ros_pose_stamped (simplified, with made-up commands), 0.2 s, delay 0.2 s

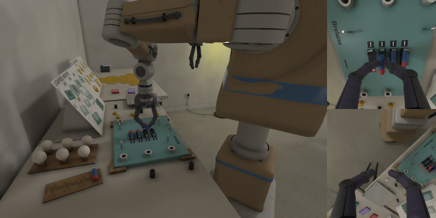R 341 -227 289, 0 0 -100, 0 100 0, 29, tips 0 -23 146, 0 23 147. L 399 108 72, 0 0 -100, 65 76 0, 8, tips 0 12 146, 0 -12 147. Base. Camera -22 611 425, 51 -77 -39, -83 -56 1
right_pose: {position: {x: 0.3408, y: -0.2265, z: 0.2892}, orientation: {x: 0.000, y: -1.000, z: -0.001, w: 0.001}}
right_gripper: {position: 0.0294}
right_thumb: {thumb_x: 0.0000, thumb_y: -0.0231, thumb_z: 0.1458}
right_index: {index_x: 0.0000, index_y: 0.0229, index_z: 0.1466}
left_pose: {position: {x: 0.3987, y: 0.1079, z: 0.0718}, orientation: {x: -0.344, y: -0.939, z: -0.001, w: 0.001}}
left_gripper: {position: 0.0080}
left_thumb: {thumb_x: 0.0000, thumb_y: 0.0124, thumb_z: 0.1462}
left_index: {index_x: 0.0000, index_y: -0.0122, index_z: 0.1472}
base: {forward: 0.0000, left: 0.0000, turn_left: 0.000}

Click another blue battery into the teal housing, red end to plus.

right_pose: {position: {x: 0.3408, y: -0.2268, z: 0.2894}, orientation: {x: 0.000, y: -1.000, z: -0.001, w: 0.000}}
right_thumb: {thumb_x: 0.0000, thumb_y: -0.0236, thumb_z: 0.1456}
right_index: {index_x: 0.0000, index_y: 0.0231, index_z: 0.1462}
left_pose: {position: {x: 0.4000, y: 0.1090, z: 0.0656}, orientation: {x: -0.344, y: -0.939, z: 0.000, w: -0.001}}
left_gripper: {position: 0.0000}
left_thumb: {thumb_x: 0.0000, thumb_y: 0.0052, thumb_z: 0.1427}
left_index: {index_x: 0.0000, index_y: 0.0002, index_z: 0.1425}
base: {forward: 0.0000, left: 0.0002, turn_left: 0.000}
